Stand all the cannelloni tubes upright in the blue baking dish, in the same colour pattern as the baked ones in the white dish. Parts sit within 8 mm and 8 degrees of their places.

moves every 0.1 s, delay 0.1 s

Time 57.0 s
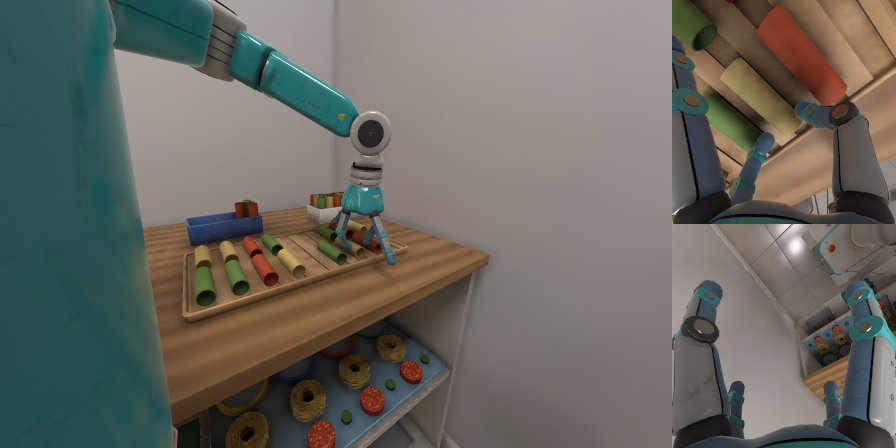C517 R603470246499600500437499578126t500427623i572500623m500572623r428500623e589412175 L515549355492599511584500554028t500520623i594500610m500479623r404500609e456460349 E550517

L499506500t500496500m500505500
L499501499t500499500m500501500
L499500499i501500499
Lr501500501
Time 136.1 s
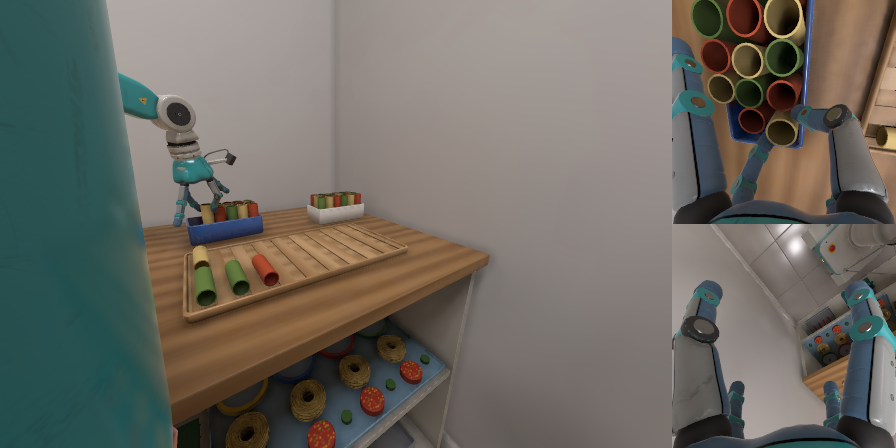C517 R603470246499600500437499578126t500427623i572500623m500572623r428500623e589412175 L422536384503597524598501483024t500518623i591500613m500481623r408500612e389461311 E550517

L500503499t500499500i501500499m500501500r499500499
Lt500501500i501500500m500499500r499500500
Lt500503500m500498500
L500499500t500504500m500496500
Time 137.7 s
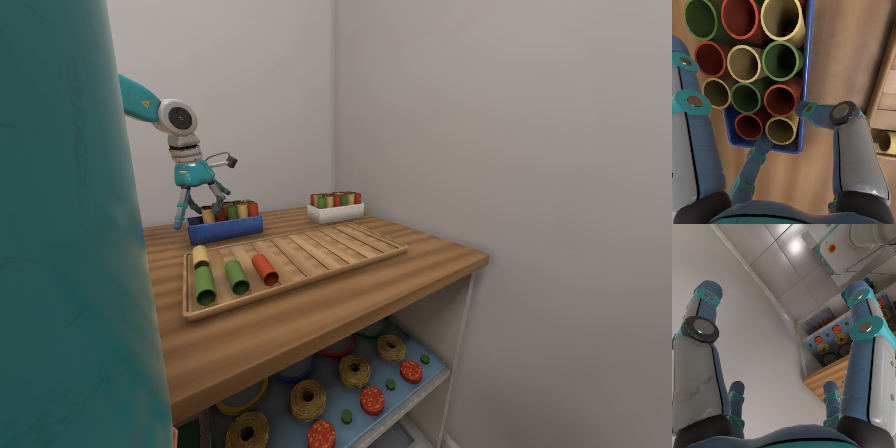C517 R603470246499600500437499578126t500427623i572500623m500572623r428500623e589412175 L422534384503597524598501483033t500523623i592500612m500477623r405500609e389460310 E550517

L506462489498495499500i502500498r499500499
L518479474494489498500e497500494
L531501459491482498500i502500498e499500498
L536512453490479498500r498500498e501498501
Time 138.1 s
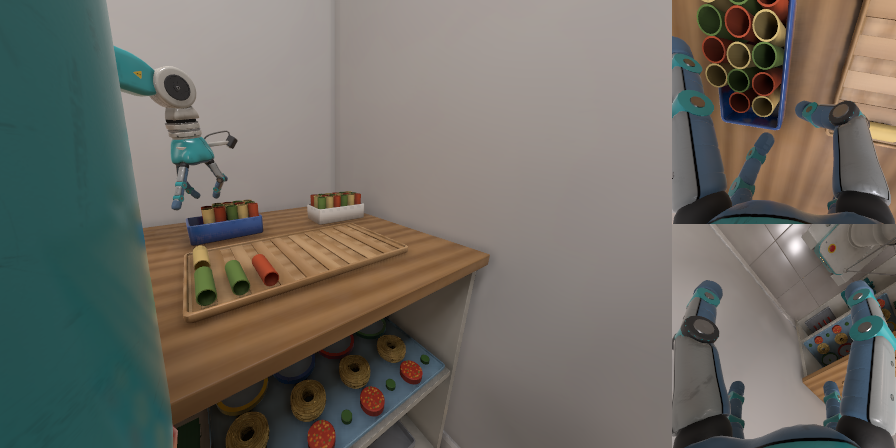C517 R603470246499600500437499578126t500427623i572500623m500572623r428500623e589412175 L430526373502599517600498499033t500523623i591500613m500477623r405500610e387460307 E550517

L536514452489478498500e502498504
L535514452489478497500i504500497
L535514452489478497500
L534514453489479497500
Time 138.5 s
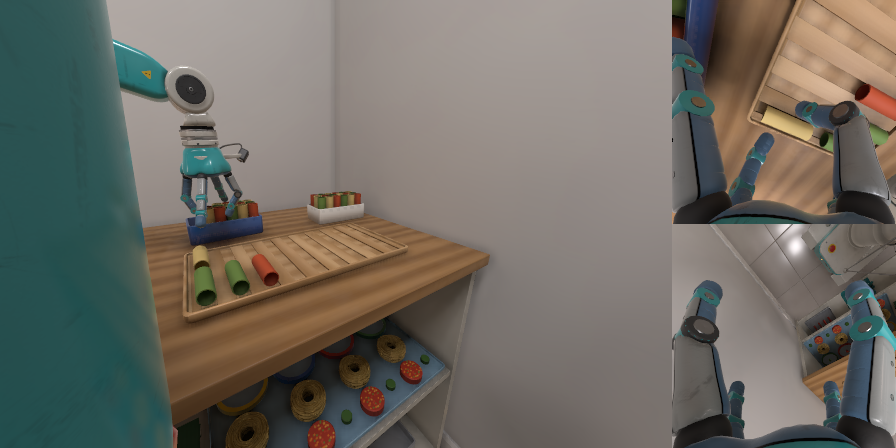C517 R603470246499600500437499578126t500427623i572500623m500572623r428500623e589412175 L446532352502600502595498533033t500523623i592500612m500477623r405500610e389458310 E550517

L531512458491481497500i503500497e507500512
L523509468493485498500i503500497e505502510
L514504480495491499500i503500497
L507501490497496499500i502500498
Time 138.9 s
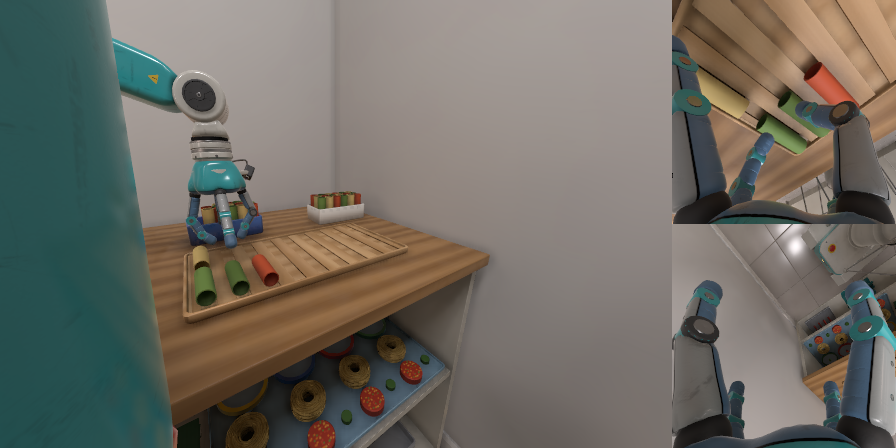C517 R603470246499600501437499578126t500427623i572500623m500572623r428500623e589412175 L456537337505600492585500552033t500523623i593500612m500477623r405500610e392458314 E550517

L502500497
hold
Li502500498
L499500500i504500496
L500506499
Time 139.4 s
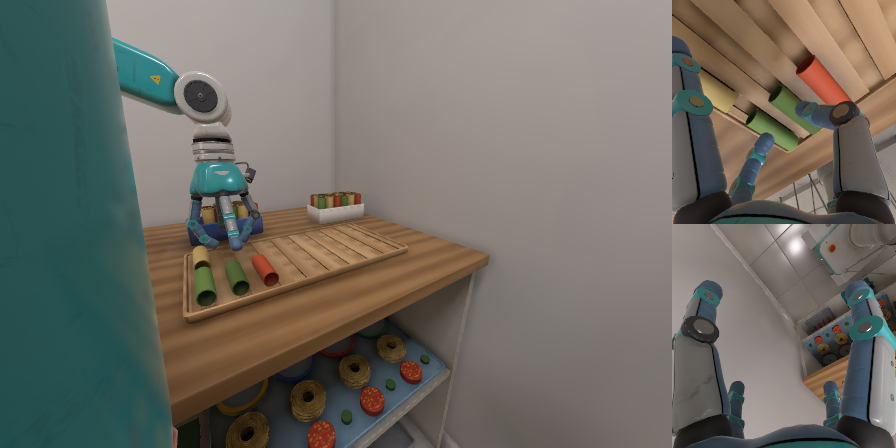C517 R603470246499600500437499578126t500427623i572500623m500572623r428500623e589412175 L457537337506599491585500553033t500523623i591500613m500477623r405500610e392458314 E550517

L501514499
L501521499
L501526499t500496500m500504500
L501522499
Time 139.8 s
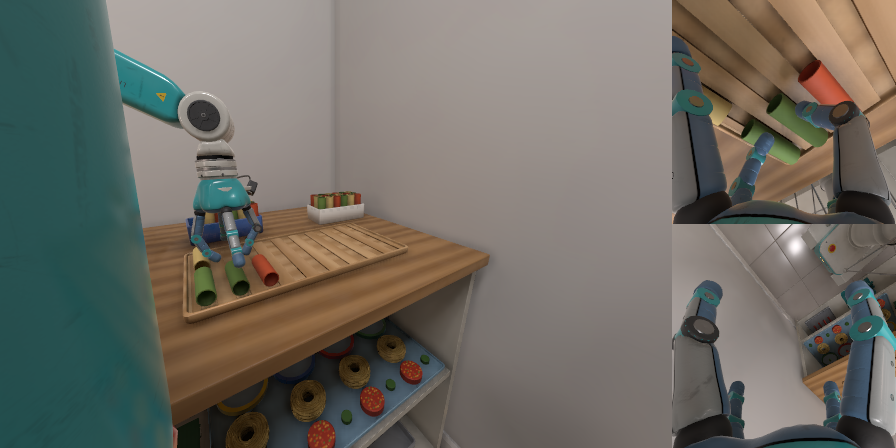C517 R603470246499600501437499578126t500427623i572500623m500572623r428500623e589412175 L457546336505599491585500553032t500523623i592500612m500477623r405500610e396457319 E550517

L500515499t500495500m500504500
L499507500t500495500m500505500
L499502500t500497500m500502500
Lt500500499i504500497m500500499r499500499
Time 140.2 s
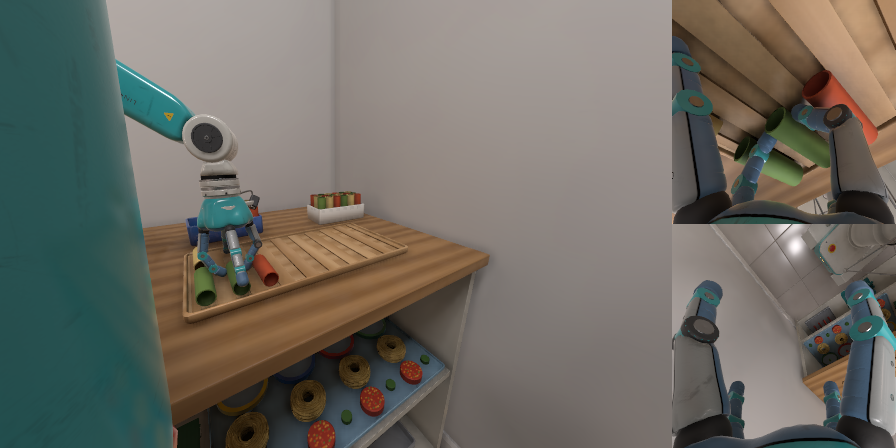C517 R603470246499600501437499578126t500427623i572500623m500572623r428500623e589412175 L457551336505599491585500553023t500518624i592500612m500482623r405500610e398457322 E550517

Lt500500499i503500497m500500499
Lr500500499
L499498499500499499500i501500499
L500491498499500498500i499500501m500499501r499500499
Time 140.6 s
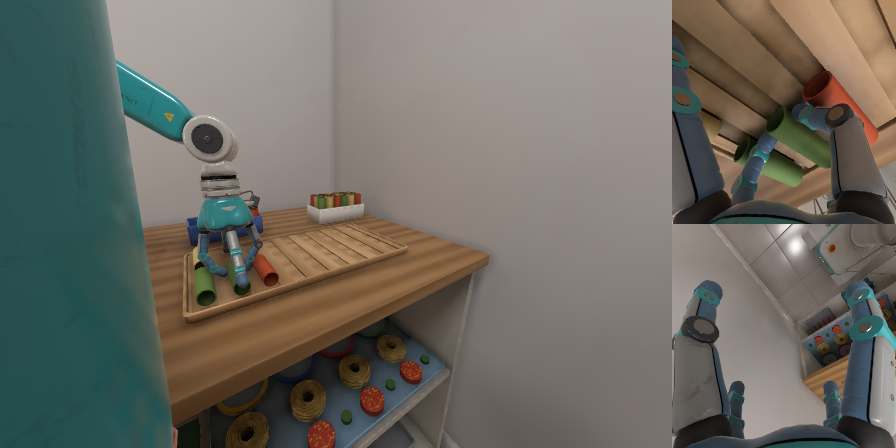C517 R603470246499600500437499578126t500427623i572500623m500572623r428500623e589412175 L457551336506599491584500554024t500519623i594500610m500482622r407500612e397457321 E550517

L501483496497500497500e491503489
L503474494496500497500e489504486
L505467492496500498500m500501500r498500498e489504486
L505465490495500498500m500502499
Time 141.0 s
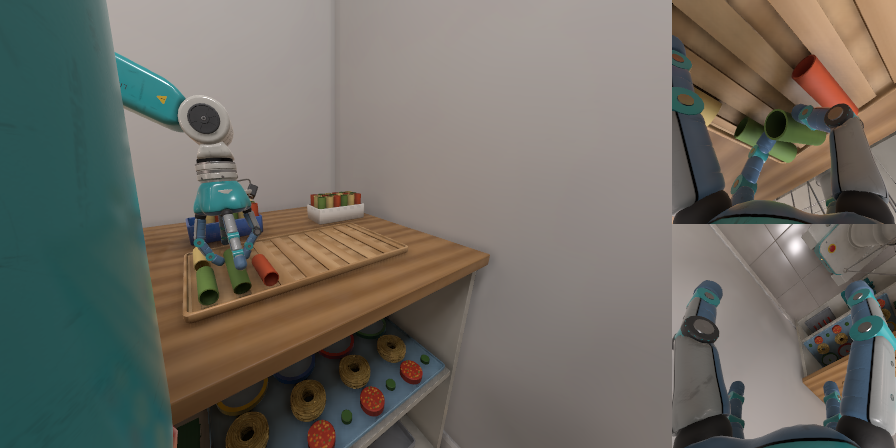C517 R603470246499600500437499578126t500427623i572500623m500572623r428500623e589412175 L459540334509599486584500554025t500519623i593500611m500480623r408500612e393458316 E550517

L504464491495500497500
L500459497497499498500
L495455505499497500500e491506488
L484460520500493500500m500501500
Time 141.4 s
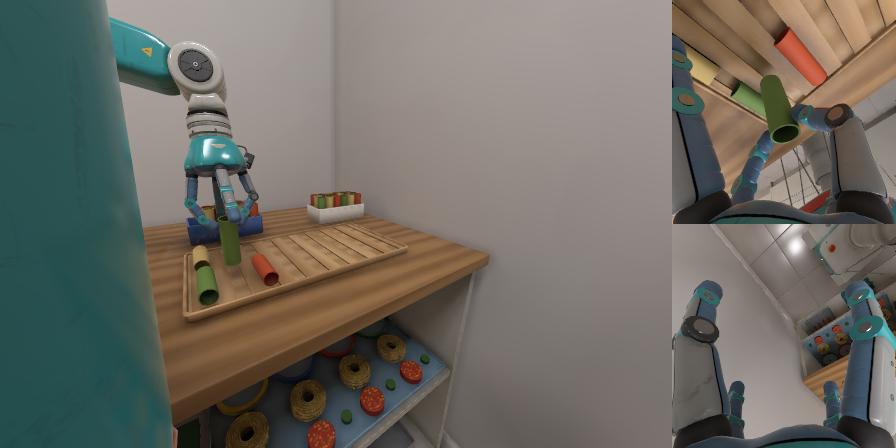C517 R603470246499600500437499578126t500427623i572500623m500572623r428500623e589412175 L459523332512598482583500555024t500519623i593500611m500481623r409500613e389460310 E550517

L472470534500488500500
L465483543499484500500e495501491
L463493546499482499500e498500496
L462498547500482500500e501500502
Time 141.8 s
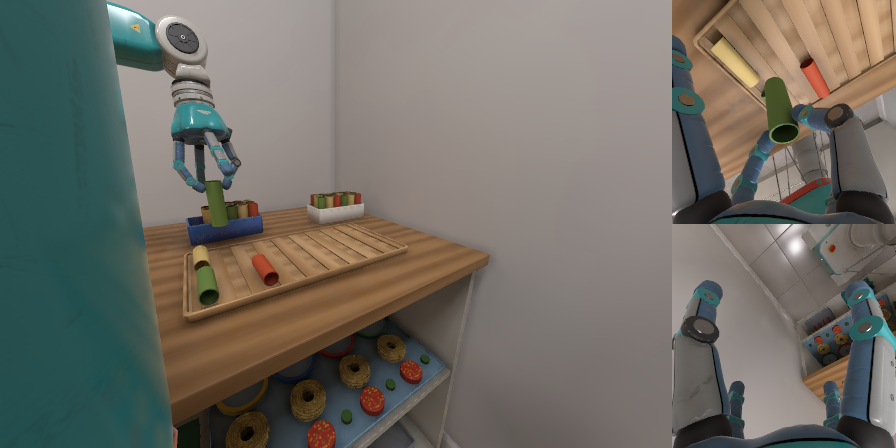C517 R603470246499600500437499578126t500427623i572500623m500572623r428500623e589412175 L446514350517597484569499573025t500519623i593500611m500481623r409500613e387460306 E550517

L461498547500483500500t500499500e503499506
L462498548500483500500e506498511
L462498548500482500500e509497515
L462498547500482500500e512496519
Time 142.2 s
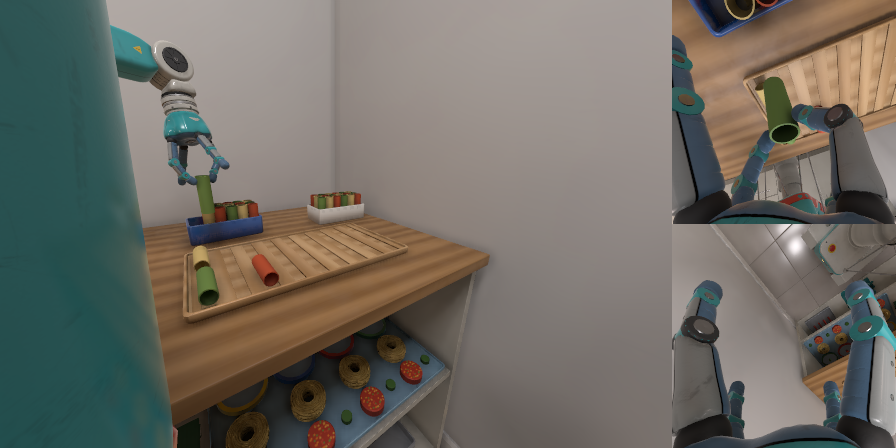C517 R603470246499600501437499578126t500427623i572500623m500572623r428500623e589412175 L429514371522597489547500588024t500519623i593500611m500481623r409500613e389460311 E550517

L463498546501483500500e515496523
L464499545501483500500e518496524
L467499541500485500500e522497527
L476498530500489501500
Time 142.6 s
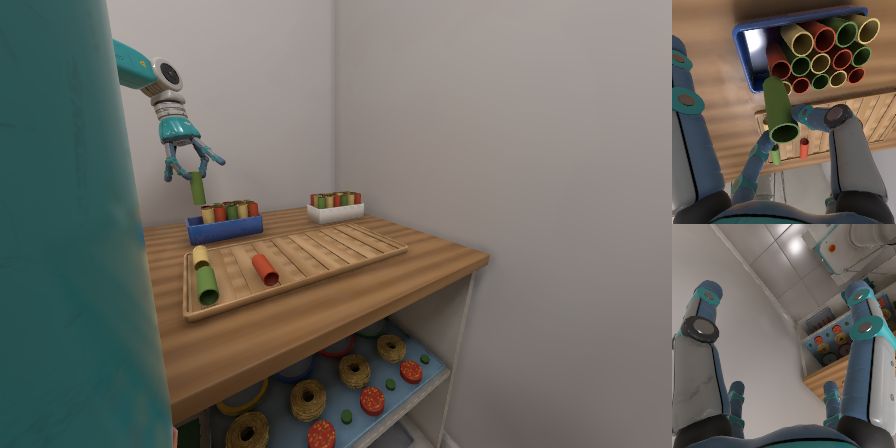C517 R603470246499600501437499578126t500427623i572500623m500572623r428500623e589412175 L413514390524597494524500597024t500519623i593500611m500481623r409500613e397458322 E550517

L485498519501493501500
L493499509
L498499503501499500500
hold
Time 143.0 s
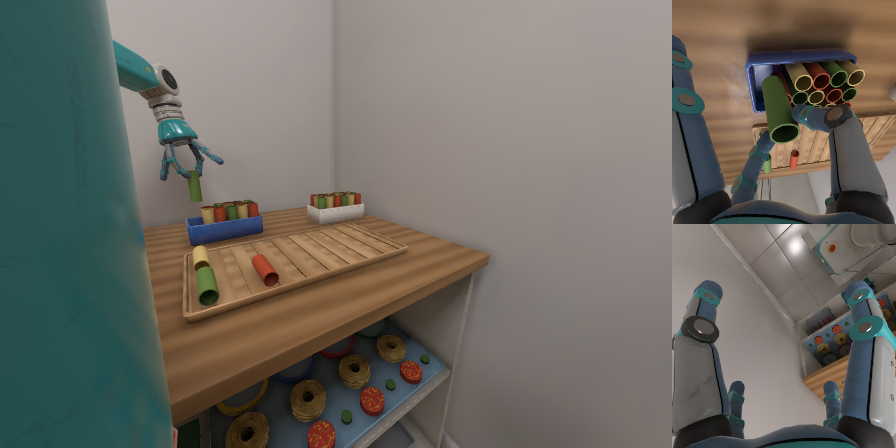C517 R603470246499600501437499578126t500427623i572500623m500572623r428500623e589412175 L410514396524597496517500598024t500519623i593500611m500481623r409500613e402457326 E550517

Lt500498499
L500500499
L501510499498500500500
L503520498497500500500t500499500
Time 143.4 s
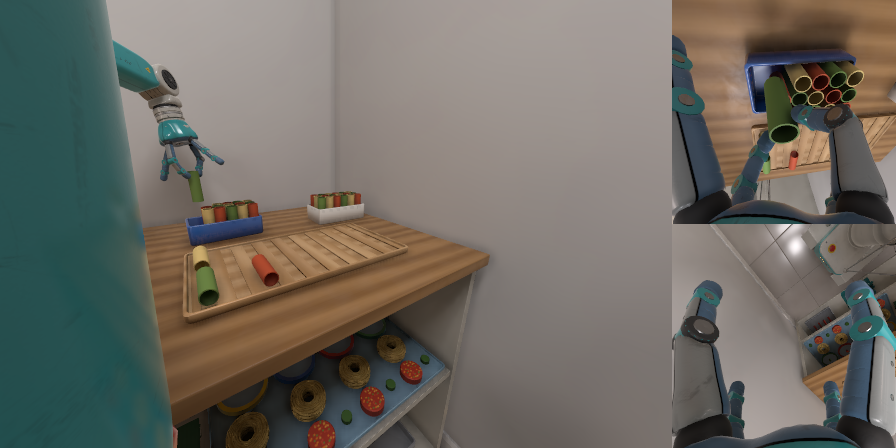C517 R603470246499600501437499578126t500427623i572500623m500572623r428500623e589412175 L410516396524597495517501599024t500518623i593500611m500481623r409500613e402458326 E550517

L504526499
L504527499
L504526501500500499500
L504525503
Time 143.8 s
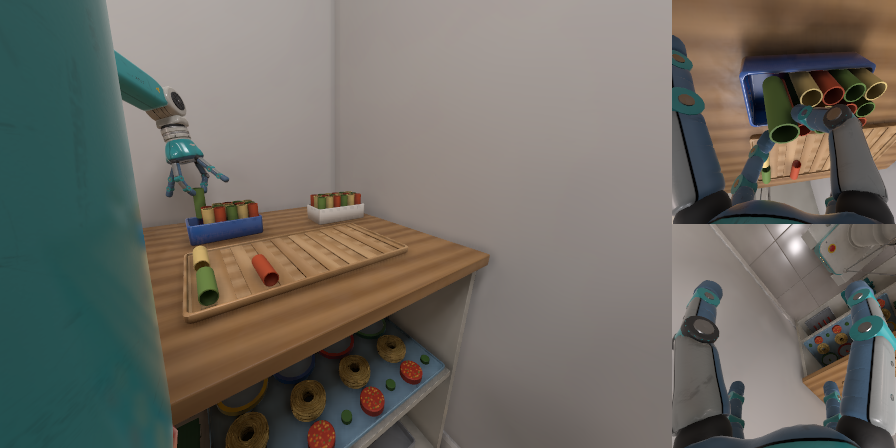C517 R603470246499600501437499578126t500427623i572500623m500572623r428500623e589412175 L412528396525597494517502598024t500518623i593500611m500481623r409500613e405458329 E550517

L503521504
L502518503
L501513501
L500508500r497500498
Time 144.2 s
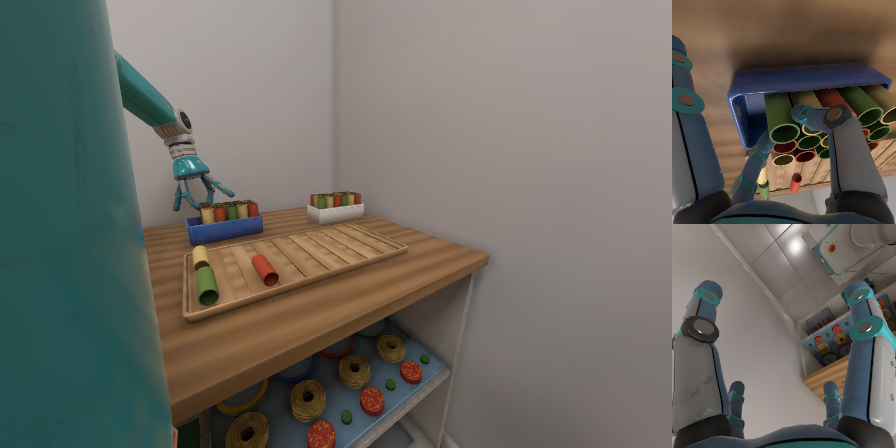C517 R603470246499600501437499578126t500427623i572500623m500572623r428500623e589412175 L413536397525597494517502598024t500518623i593500611m500481623r409500613e410459333 E550517

Lt500499500m500501500r499500499
Lt500501500m500499500r501500500
Lt500503500m500497500r501500501
Lt500504500m500496500
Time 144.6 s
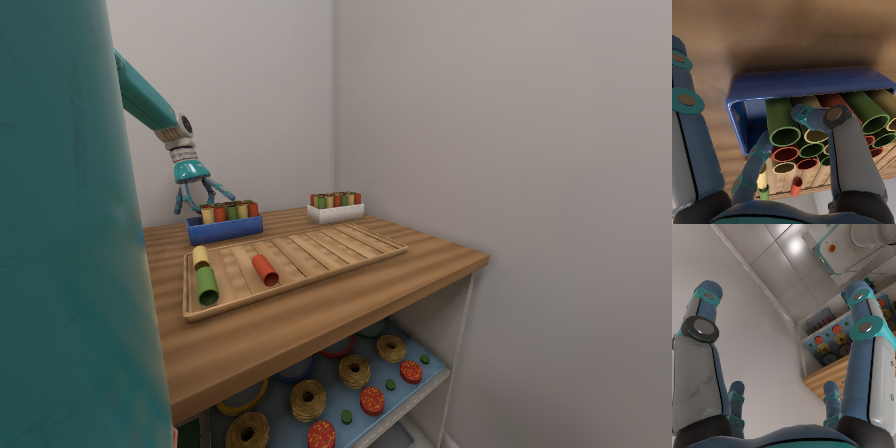C517 R603470246499600501437499578126t500427623i572500623m500572623r428500623e589412175 L413537397525597494517502598026t500519623i593500611m500480623r409500613e410459334 E550517

Lt500504500r499500500
Li502500499r498500498
Li502500498r497500497
Li502500498
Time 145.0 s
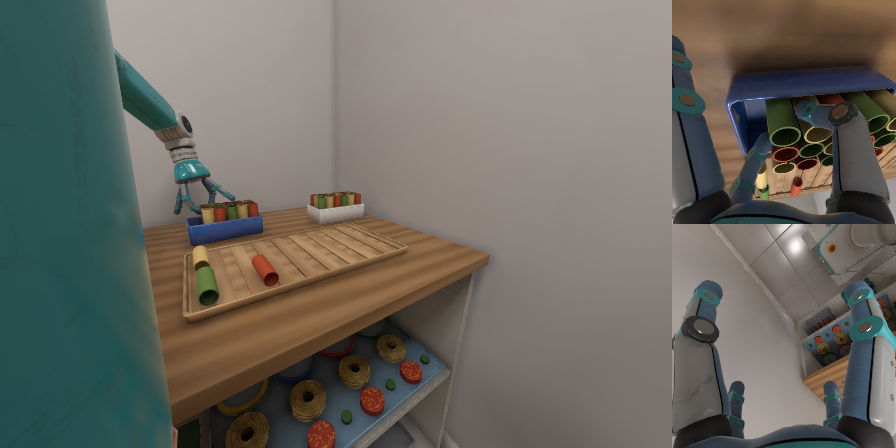C517 R603470246499600500437499578126t500427623i572500623m500572623r428500623e589412175 L413537397525597494517502598033t500523623i594500610m500477623r409500613e410459334 E550517

Li502500498r494500495
Li502500498
Lr494500495
Lr498500498
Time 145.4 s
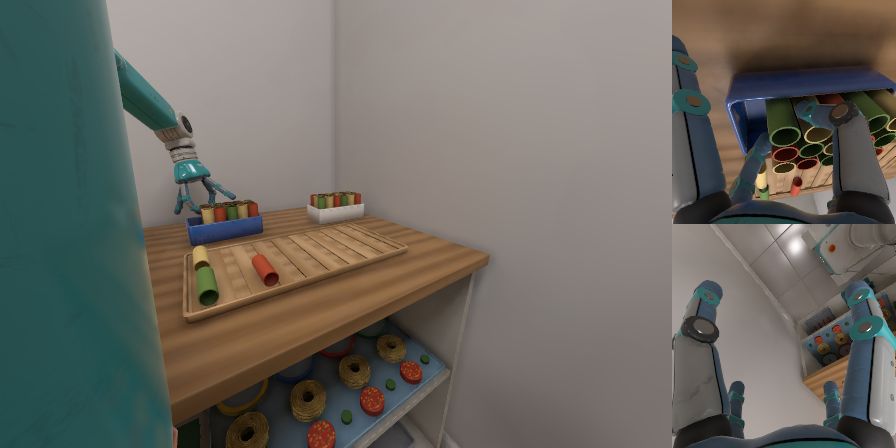C517 R603470246499600500437499578126t500427623i572500623m500572623r428500623e589412175 L413537397525597494517502598033t500523623i593500612m500477623r404500609e410459334 E550517

L500498499i502500498
L500490499
L500480499i502500498
L503470493500504500500i504500496
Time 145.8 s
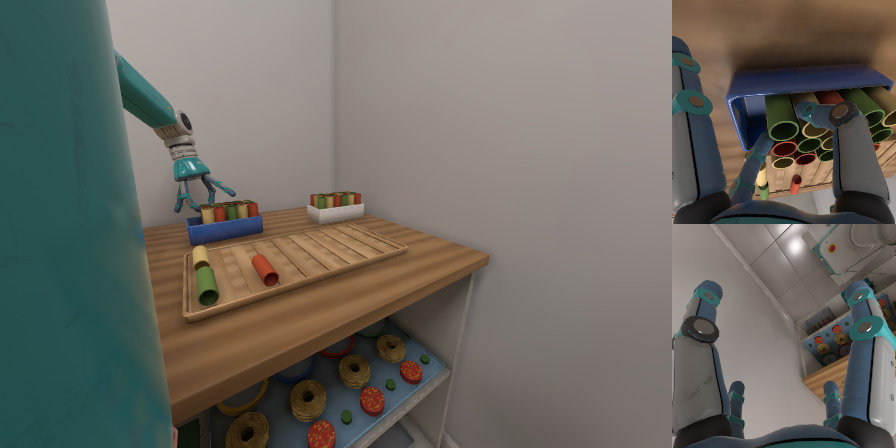C517 R603470246499600500437499578126t500427623i572500623m500572623r428500623e589412175 L413533397525597494517502598033t500523623i591500613m500477623r404500609e408458332 E550517

L507467484500509501500i505500496e479494479
L513484468502517502500e473494471
L520505453502525502500
L525515447502529501500
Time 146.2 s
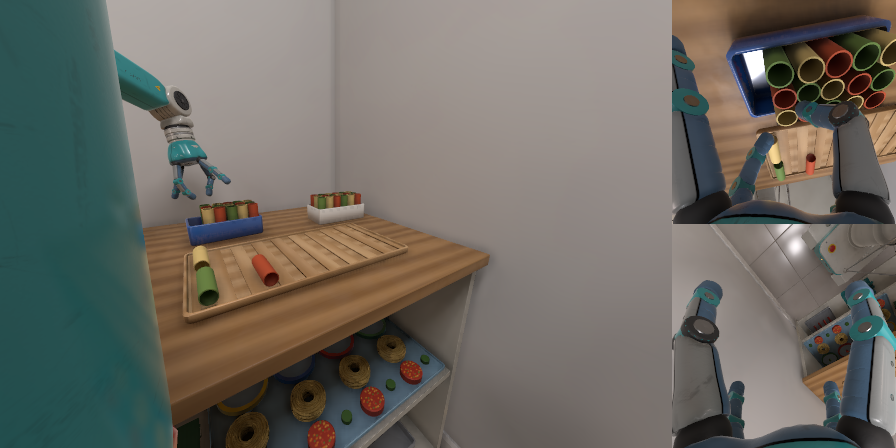C517 R603470246499600500437499578126t500427623i572500623m500572623r428500623e589412175 L419527384520597490541501591033t500523623i595500610m500477623r404500609e397456320 E550517

L527517444502531502500
L525516446502530502500e485500477
L524516449502528501500e488502481
L519512460501521501500
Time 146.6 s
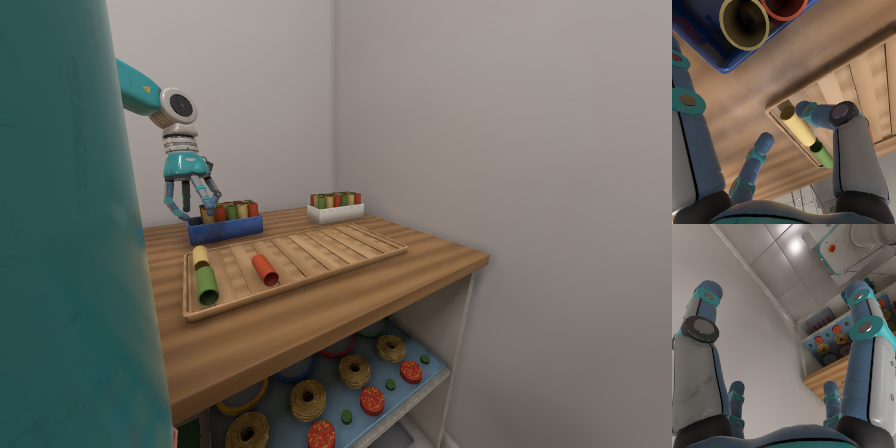C517 R603470246499600500437499578126t500427623i572500623m500572623r428500623e589412175 L430535361512598487577499564033t500523623i596500609m500477623r404500609e390455310 E550517

L512507473500514501500
L505503487500507500500
hold
L500499499
